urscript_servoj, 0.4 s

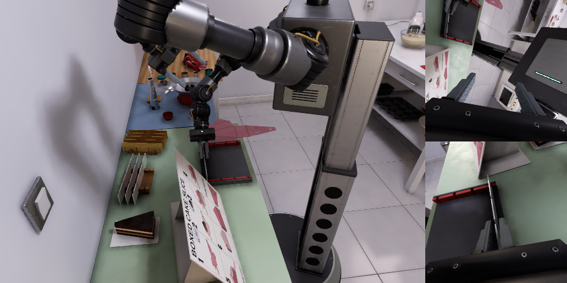R joints 56 15 -101 72 -37 17 -151, 415 33 46, -29 68 -67, 92 40 1, 14. L joints 122 39 -110 108 -71 68 -74, 376 202 507, -61 -35 -71, -61 -35 70, 80. Torso joints 855. Base. Camera 65 972 851, 25 -77 -59, -96 -29 -3
servoj([0.9822, 0.2541, -1.7638, 1.2510, -0.6429, 0.3043, -2.6411]) # right
rq_move(222) # right
servoj([2.1291, 0.6750, -1.9205, 1.8905, -1.2361, 1.1812, -1.2899]) # left
rq_move(69) # left
set_torso([0.855])
set_base([0.000, 0.000, 0.0000])

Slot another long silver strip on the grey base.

servoj([0.9995, 0.2722, -1.7516, 1.3011, -0.6555, 0.2870, -2.6165]) # right
servoj([2.1289, 0.6749, -1.9198, 1.8909, -1.2357, 1.1809, -1.2887]) # left
set_base([0.000, 0.000, -0.0002])
